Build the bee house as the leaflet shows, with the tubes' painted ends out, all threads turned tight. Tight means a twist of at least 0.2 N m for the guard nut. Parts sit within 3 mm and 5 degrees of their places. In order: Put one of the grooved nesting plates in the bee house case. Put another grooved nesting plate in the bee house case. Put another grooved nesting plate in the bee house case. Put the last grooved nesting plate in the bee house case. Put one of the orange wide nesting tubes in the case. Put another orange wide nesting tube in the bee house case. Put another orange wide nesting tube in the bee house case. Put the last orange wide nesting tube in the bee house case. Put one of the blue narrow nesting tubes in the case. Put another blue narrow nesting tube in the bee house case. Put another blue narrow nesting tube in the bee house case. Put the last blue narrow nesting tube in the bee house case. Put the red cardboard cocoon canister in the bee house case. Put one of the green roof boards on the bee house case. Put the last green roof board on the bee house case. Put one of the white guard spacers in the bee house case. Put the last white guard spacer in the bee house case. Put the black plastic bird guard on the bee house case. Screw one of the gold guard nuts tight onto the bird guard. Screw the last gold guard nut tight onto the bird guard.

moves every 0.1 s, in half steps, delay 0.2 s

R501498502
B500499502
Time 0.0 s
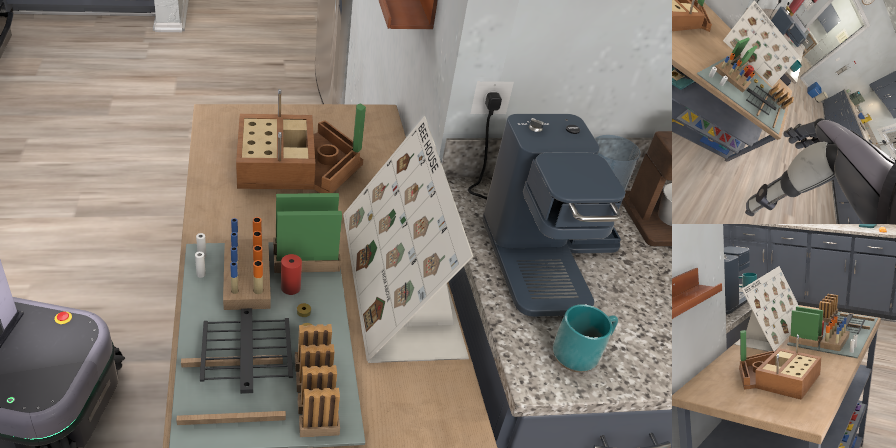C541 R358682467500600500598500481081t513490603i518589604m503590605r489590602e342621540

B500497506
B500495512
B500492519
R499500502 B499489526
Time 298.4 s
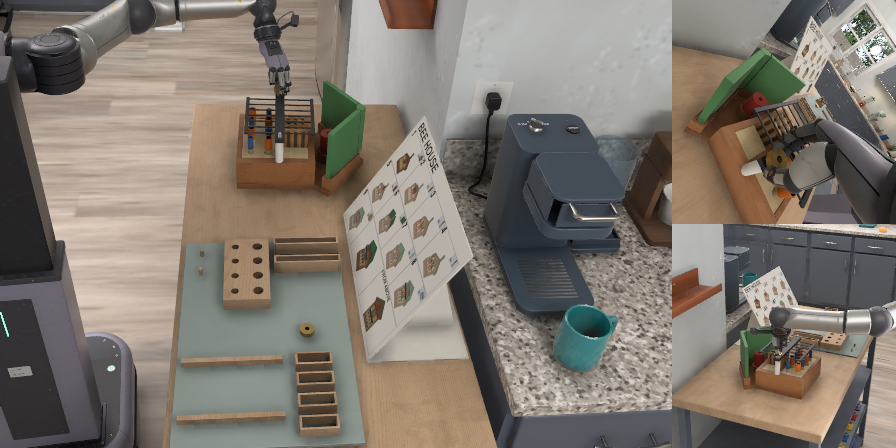C541 R480734643500600499545499411022t513522605i520556605m505557605r492536547e394688640

R497498495499414498500t499495500i500505500m500505500r500499502e455468510
R499496496499442498500i500504500r500498505
R499498498501458498500i500502500m500502500r500498506
R497498497500462500500r500499505
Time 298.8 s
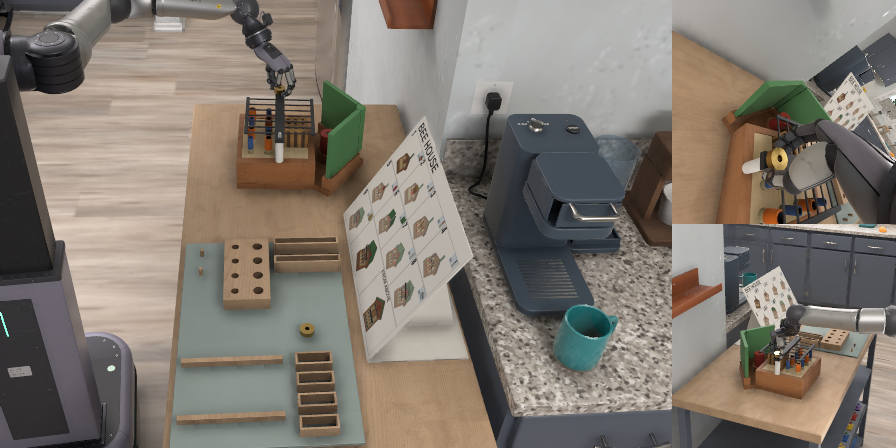C541 R480734643500600500587500450031t513518605i520561605m505561605r492536548e383683642

R497498497500464500500r500499504
R497498497500464500500
R499498498502460501500
R499498498502446501500
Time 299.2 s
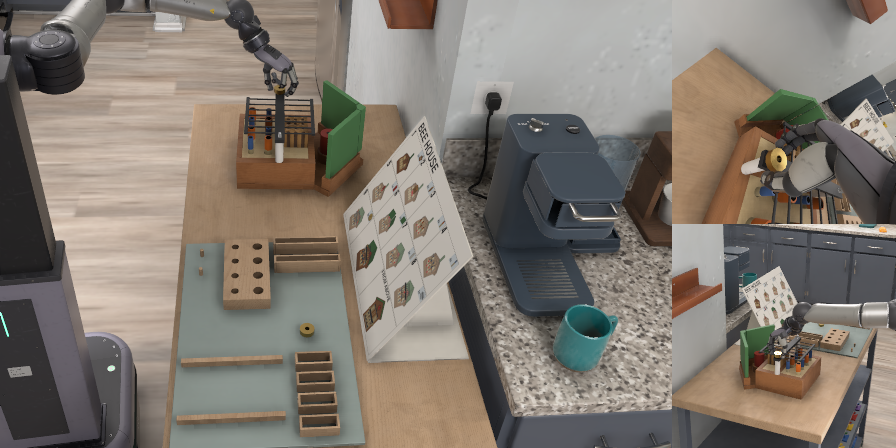C541 R480734643500600500595500469034t512516604i520563605m505563605r492534554e382678642

R499498498500430500500
R497498497500420500500
R497498495500414500500
R497498495500410500500
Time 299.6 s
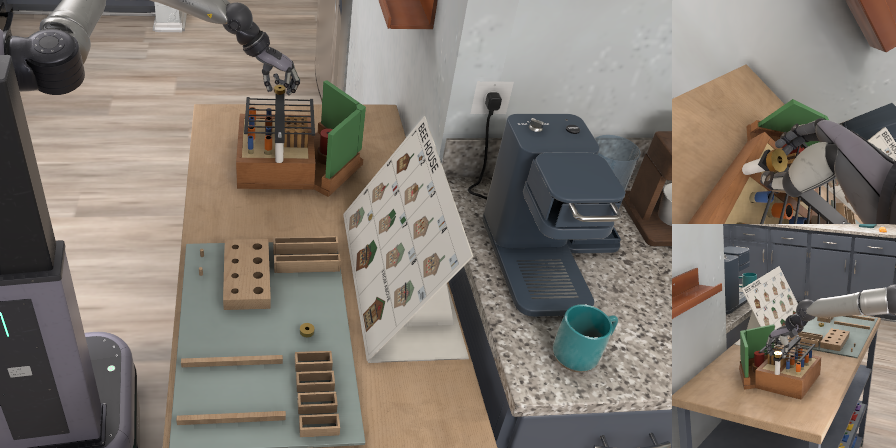C541 R480734643500600500600500505034t512516604i520563605m505563605r492533555e388659636

R497500495501406498500t500503500i500498500m500497500
R499500498499392498500t500505500i500496500m500495500
R499498498501378498500t500505500m500495500e584506456
R499498498501378498500t500505500i500496500m500495500
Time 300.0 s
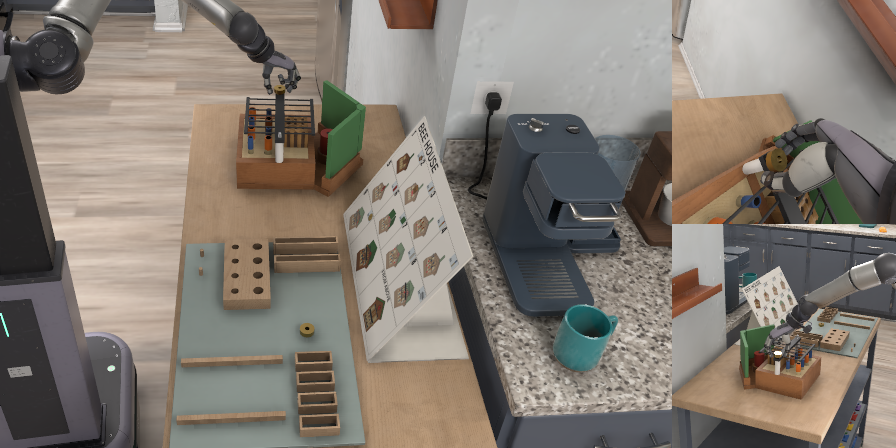C541 R480734643499600500583500555032t513517604i520562605m505561605r492533555e401648625

R499498496500394500500t500504500i500496500m500495500
R497498495500438500500t500499500i500496500m500495500
R497498495500490500500i500496501m500499500
R497500497500548500500i500496500
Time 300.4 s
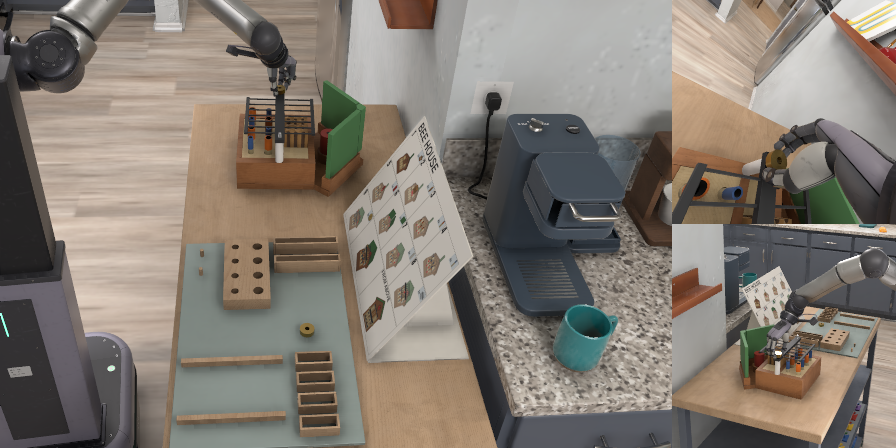C541 R480734643500600500536500593023t513521605i520557605m505556605r492533555e411649620

R497498497500592500500t499505499i499500500m500497499e441492537
R497498497498620499500t500512498i499497499m500494498r500501499
R497500495498628499500t501517496i499495498m500491497r500500497
R497500495500618500500t501515496i499493498e437508537
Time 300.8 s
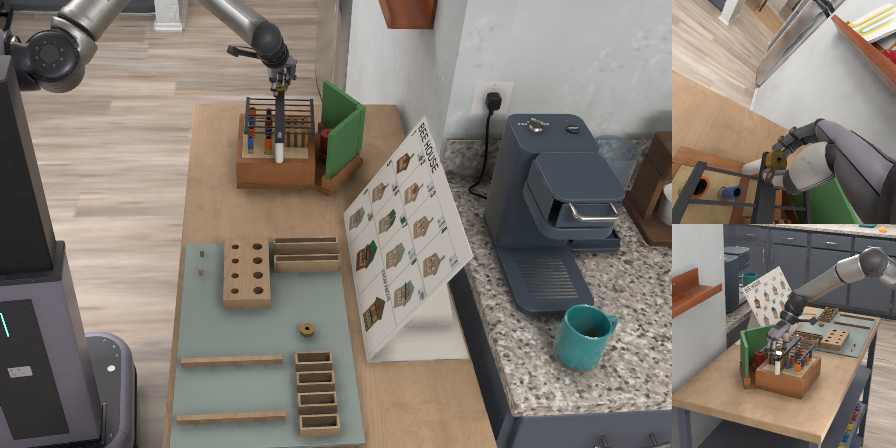C541 R480734643499600500556500583022t513521604i520555606m505556606r492533555e405648624

R497498495501602498500t502515496m499489496r500500498
R499498496501588498500t501515495i499492497m499488495r500500498
R497498495499584498500r500500498
R497498497498588499500t500513496i499494498m500490496r500500498
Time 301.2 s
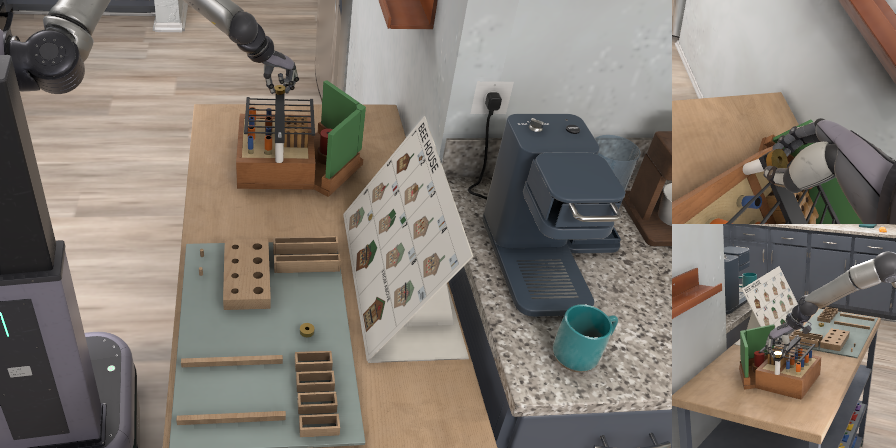C541 R480734643499600500594501535020t513523604i520555605m505556606r492534552e396649629

R497498495500594500500t500511497i499496499m500492497r500500498
R497498495500606500500r500501498
R497498495501618498500t500512497i499495499m500491497r500501498e519624512
R497498497501628498500t500514496i499494498m499490496r500501498
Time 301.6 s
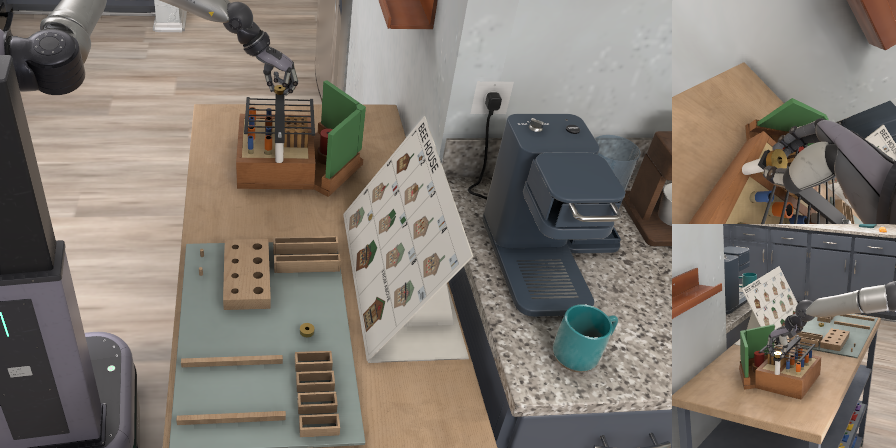C541 R480734643499600500597501477020t513523604i520554605m505556606r492534550e384674641

R495498496501630498500t500516496i498493498m499489496
R495498494501610498500r500501499
R495498494498578499500t501513496i499494498m500490496
R495498494500522500500t500505499i500497500m500496499e528510490
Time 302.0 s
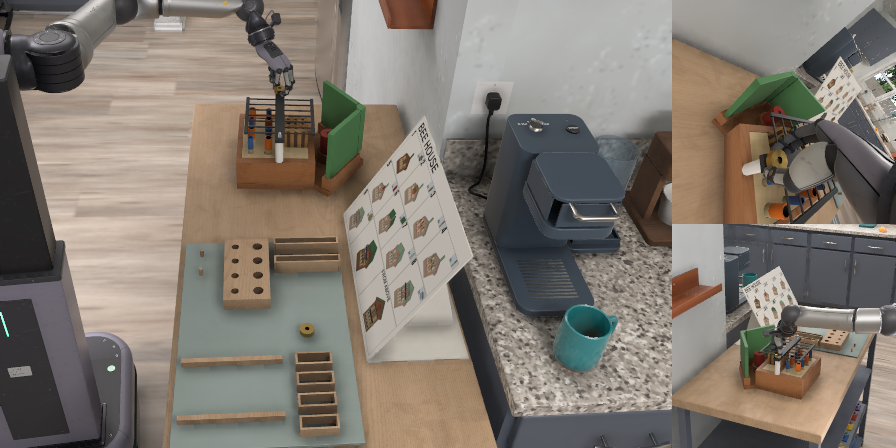C541 R480734643500600500563500423019t513523604i520554605m505556606r492535548e390685641

R495498496502466501500t500500499i501501500m500501500r500499501
R494498498502414501500t500499500i500502500m500503500
R494498498502384501500t499498500i500504500m500504500e417470521
R495498496500372500500t499496500i500504500m500504500
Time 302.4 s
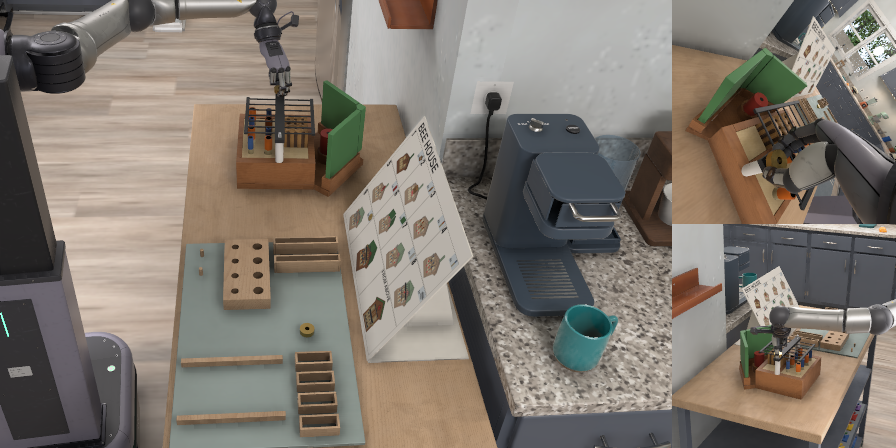C541 R480734643500600500548500412022t514521604i520555605m505556606r492535548e393686640

R497496495501374498500t499495500i500505500m500506500r500500502
R499496496499384498500i500505500r500499505
R499496496499400496500i499503500m500503499e532372464
R500498494499410498500m500500499r500500505
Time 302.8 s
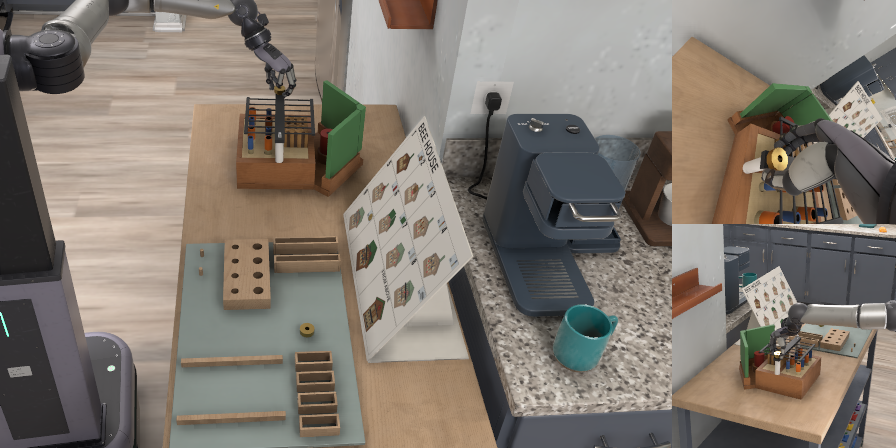C541 R480734643499600501591502459029t513518604i520560605m505561606r492535548e384677641

R497498495501414498500r500500503e585372417
R497498495500416500500
R497500495500416500500r500500501e588430416
R497500497498414499500
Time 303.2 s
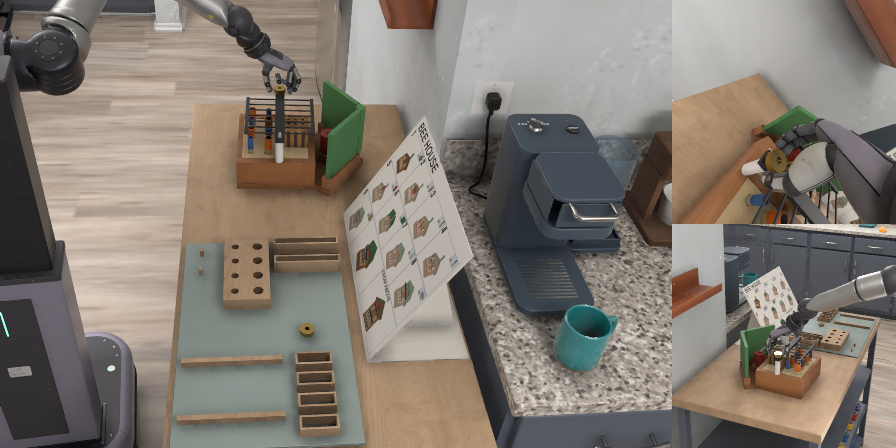C541 R480734643500600501598500522034t513516604i520563605m505563605r492534555e396648628

R497500497499398498500e571494452
R496498499501382498500t500502500i500497500m500498500
R499498496501380498500t500505500i500495500m500496500
R499498496500392500500m500496500
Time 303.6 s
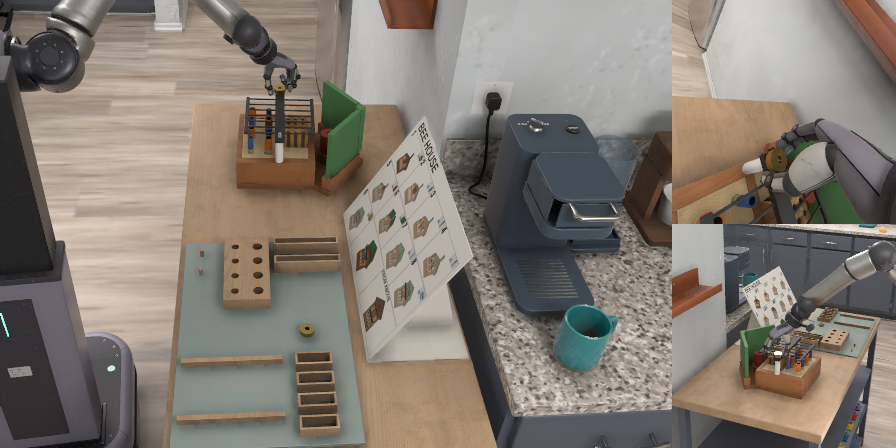C541 R480734643499600500578501563034t513516604i520563605m505563605r492534555e405643619

R497498495500426500500t500504500i500495500m500496500
R495498494t500504500i500495500m500496500
Rt500499500i500495500m500496500
R497498497500498500500i500499500m500496500
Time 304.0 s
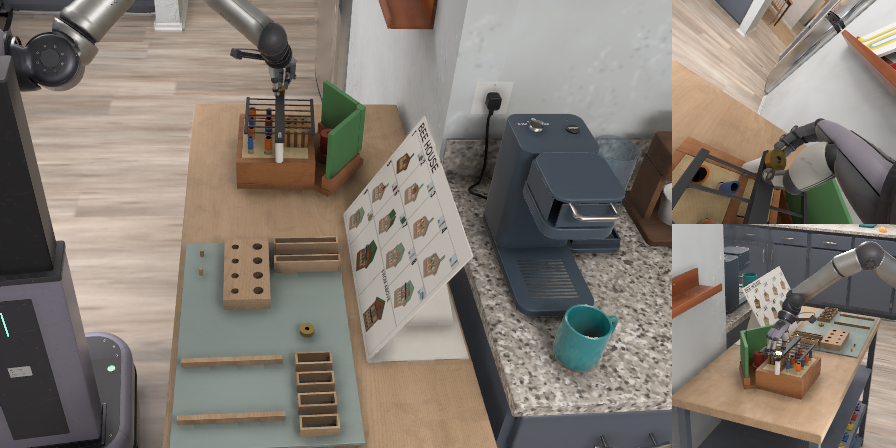C541 R480734643500600500524500597026t513520604i520558605m505559605r492534555e417646612

Rt500502500i500498500m501500500
Rt500510498i500495499m500497499r500500499
Rt501514497i499493498m500496498r500500497
R499500498500502500500t501515496i499492497m500494497
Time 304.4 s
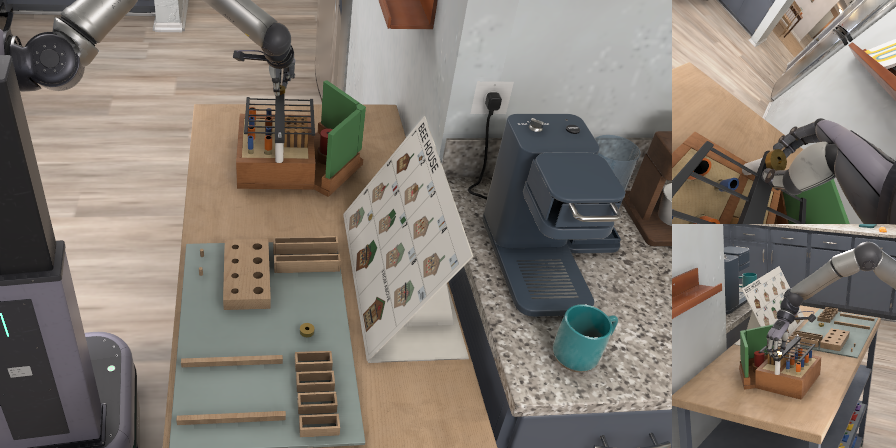C541 R480734643500600500519500598022t513521605i520556606m505557605r492534555e418646612

R499500498500516500500t501515496i499491497m500493497e495506511
R499500498500534500500r500500498
R499498498500550500500t501516495i499491498m500492498r500500498
R499498498500556500500t501517495r500500498
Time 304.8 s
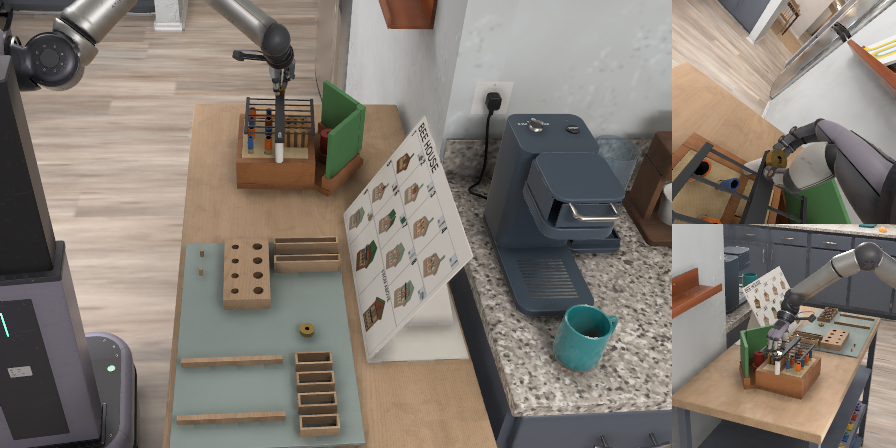C541 R480734643500600500524500597020t513523604i520554605m505556604r492534552e417646612

R499498498501558498500r500500498
R499500498501558498500t502518495i498491497r500500498
R499500498501558498500t502518494m499491497r500501498e467500528
R499500496500558500500t503519494r500501498
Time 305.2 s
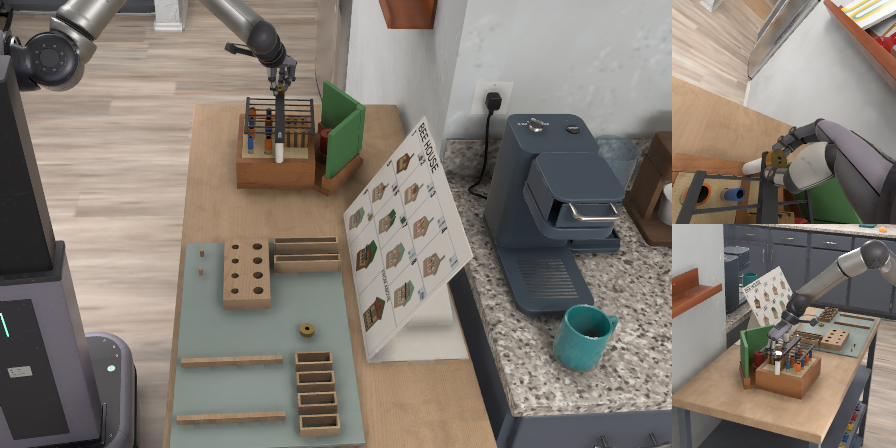C541 R480734643500600500554500584019t512523604i521554605m506556605r492534550e412644615

R499498496500558500500i498491497
R499498496500558500500t503520494r500501499
R499500496500558500500t502520493i498490496m499491496r500501499
R497500495500558500500
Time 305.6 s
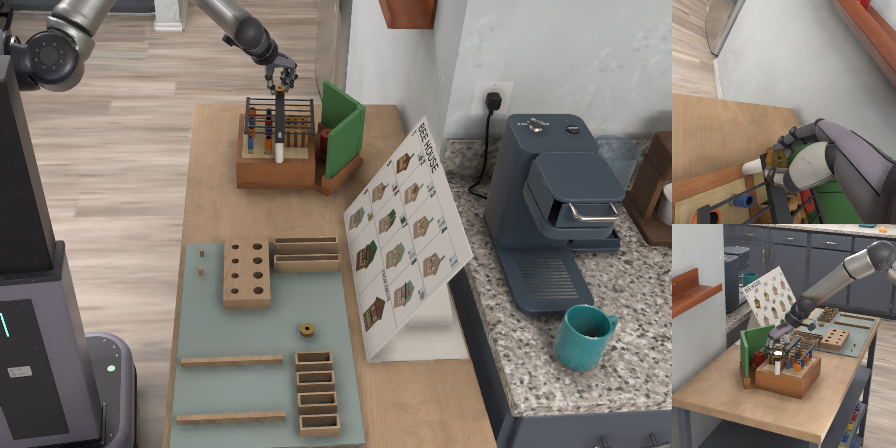C541 R480734643500600500580500560019t513523604i520554605m505555605r492535548e405643619

R497500495500558500500t502522492i498489496m500490496
R497498495501558498500
R497498495501558498500m500490496
R497498495500558500500
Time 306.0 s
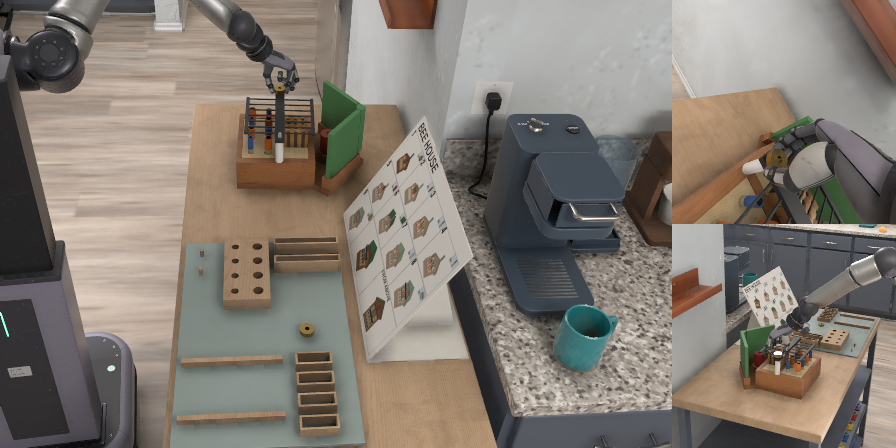C541 R480734643500600500596501530019t513523604i520554605m505555605r492536547e398646625

R497498495500558500500
R497498495500558500500
R497498495501560498500
R497498495502560501500
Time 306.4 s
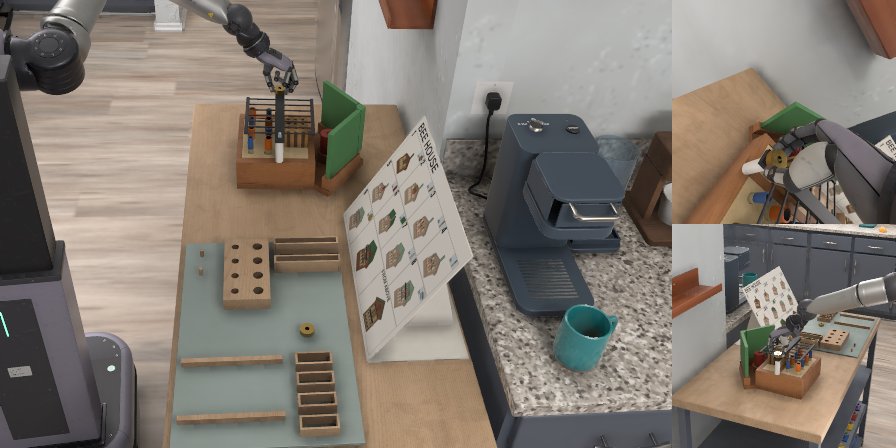C541 R480734643500600499600500496019t513523604i520554605m505555605r492536547e387660637

R497498495502560501500e502582513
R497498495500558500500
R497498495500558500500
R497498495500558500500
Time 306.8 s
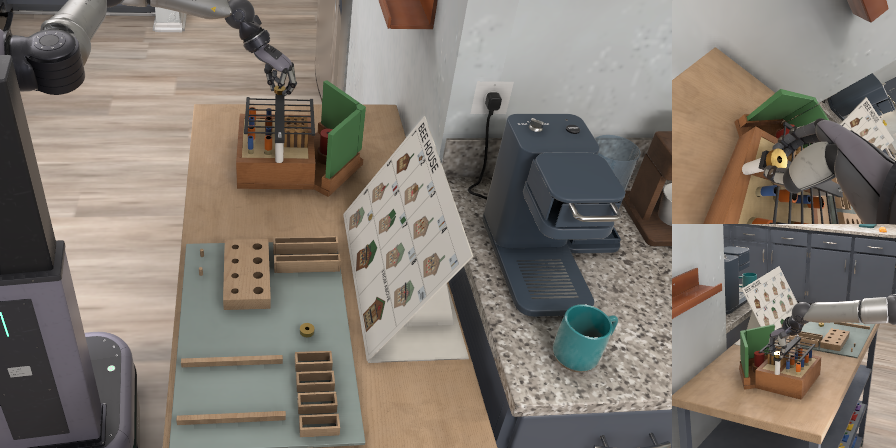C541 R480734643500600500592500462019t513523604i520554605m505556605r492536547e383675641

R497498495500560500500
R497498495500560500500
R497498495502560501500
R495498494502558501500
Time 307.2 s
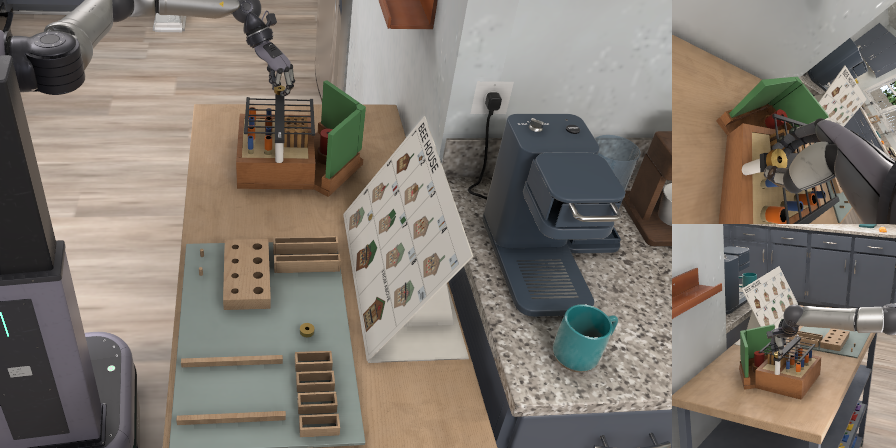C541 R480734643500600499574500432019t513523604i520554605m505556605r492536547e387683641

R495498494502558501500
R495498494500558500500
R495498494502548501500t505521493
R495498494502536501500
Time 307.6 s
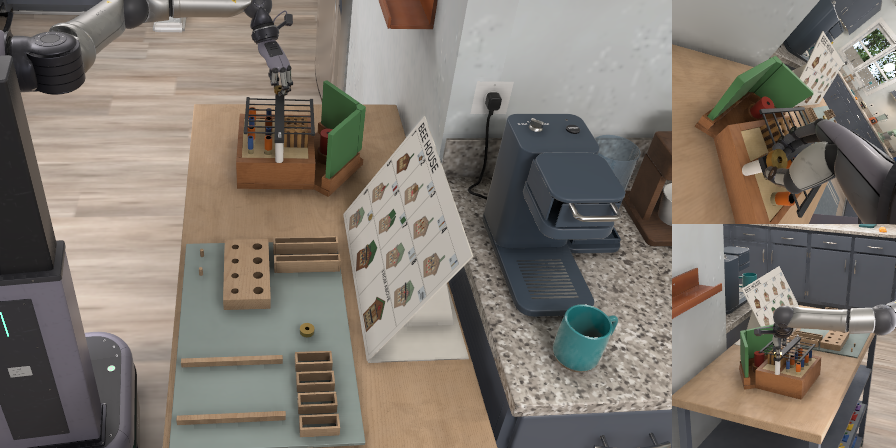C541 R480734643500600499546499411019t511523604i520554605m506556605r492536547e394686640

R493498494502526501500
R493498494502522501500
R495498494500500500500t507522492i498490497m499489495
hold
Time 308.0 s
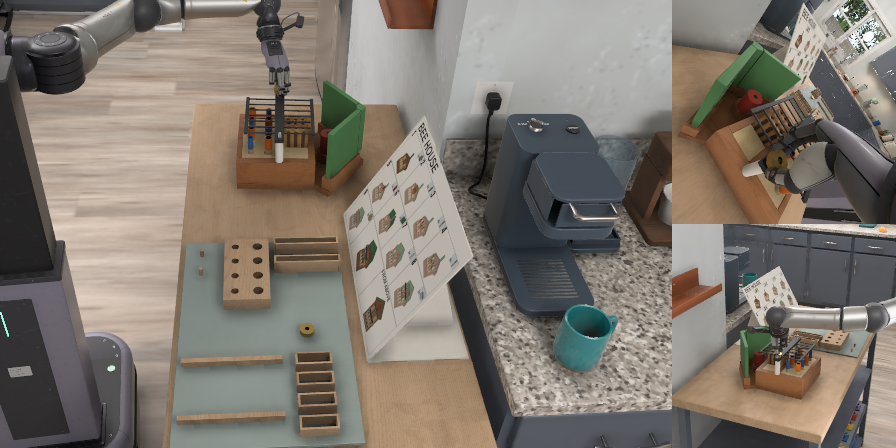C541 R481734643501600499526499404019t511523604i520553605m506556605r492536547e401686637

R495496496
hold
hold
Rt507521493m499490496
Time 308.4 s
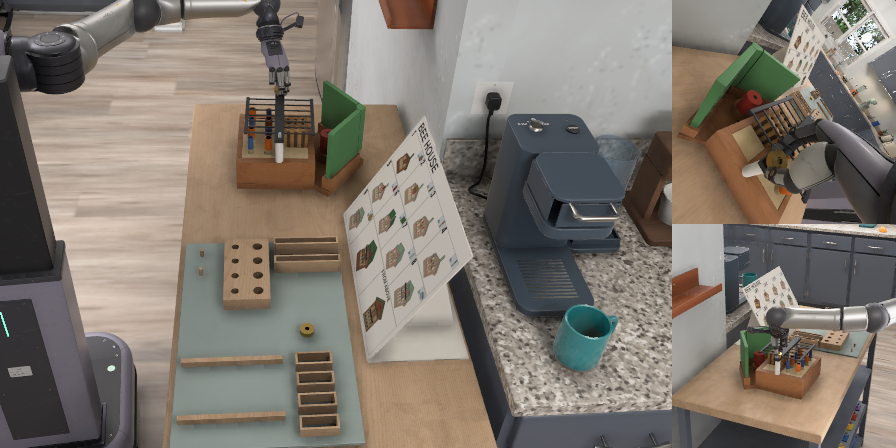C541 R481734643501600498528498404018t512523604i520553605m505556605r492536547e401686637

R495498494504494501500t503510498i499496499m500495499
R495498494505488504500t499500500i500501500m501500500
R493496494505474504500t500499500i500502500m500502500
R491496495503462503500t500498500i500503500m500503500
R493498496504444501500t500498500i500504500m500504500
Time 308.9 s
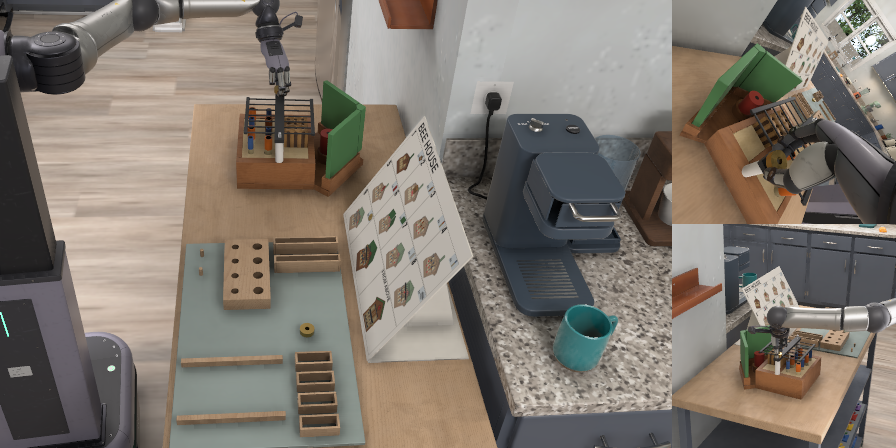C541 R481734643501600500532499405021t512521605i521554605m506556605r492536547e400686637

R493498496502434501500t499495499i500508500m500505500r500499502e449490516
R495498496502434501500r500499504e457488512
R497498497501446498500t500497500r500500505
R499498498501466498500i499501500r500499505
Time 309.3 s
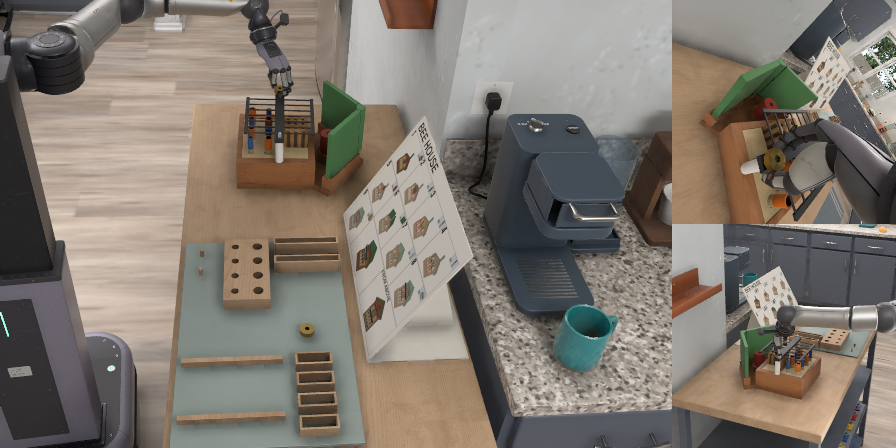C541 R480734643499600501561501421030t512517604i521560605m505561605r492535548e392683640

Rr500499504
Rt501501500r500499503
hold
Rr500500501
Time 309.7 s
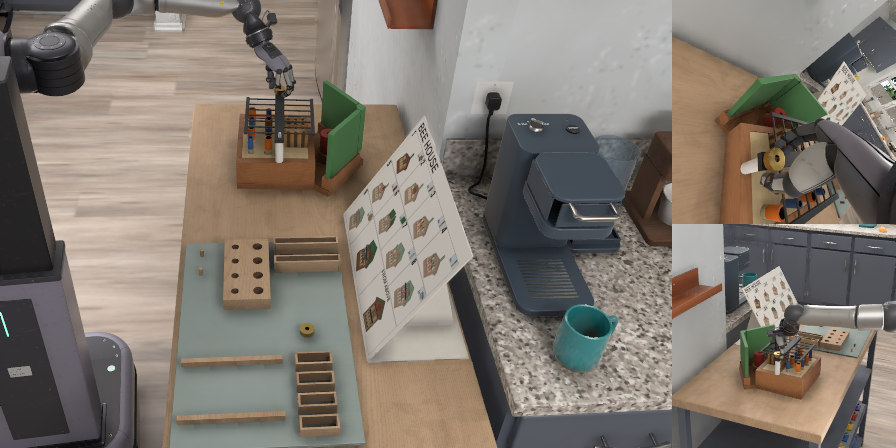C541 R480734643500600501575501434035t512515604i520562605m505562605r492534554e387681641

Rr500500501
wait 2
R499498498t500507499i500497499m500497499
R500498500t500503500i500497500m500497500
Rt500504500i500496500m500496500
Rt500503501i500497501m500497501
Ri500496500m500496500
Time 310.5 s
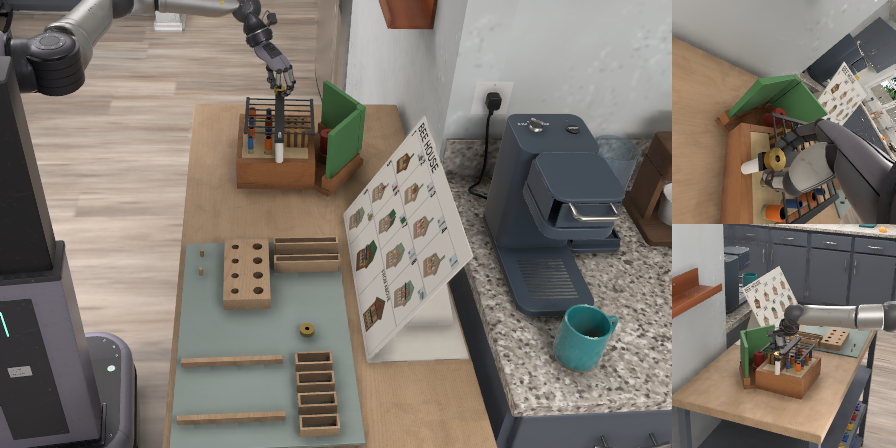C541 R480734643500600501575501434028t513520604i520560605m505560604r492534555e387681641

Rt500504500i500495500m500496500
Rt500500499i500494500m500498500
Rt501510497i500495499m500496499r500500499
Rt502521493i499491497m500492497r500500497
Rt503529489i498487495m499488495
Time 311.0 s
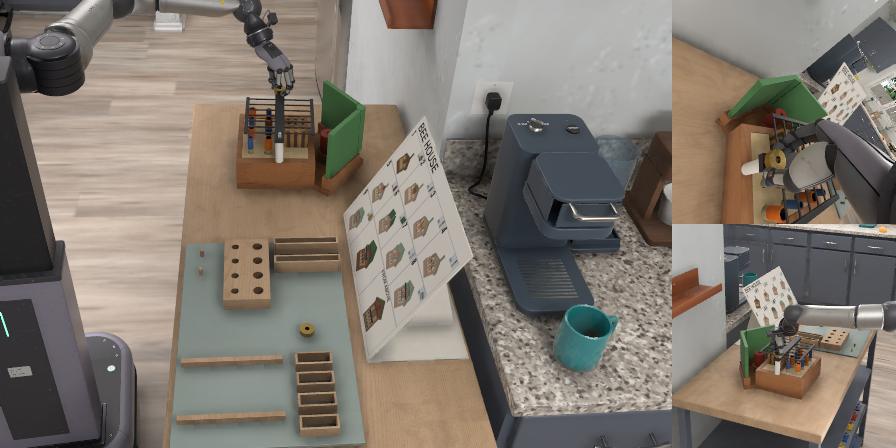C541 R480734643500600501575501434022t513521604i520556606m505556605r492534555e387681641

R499498498500510500500
R499498498500522500500i498486495m499488495r500500498
R499498496500532500500i498485495r500500498
R499498496500534500500r500500498
R499498496500536500500
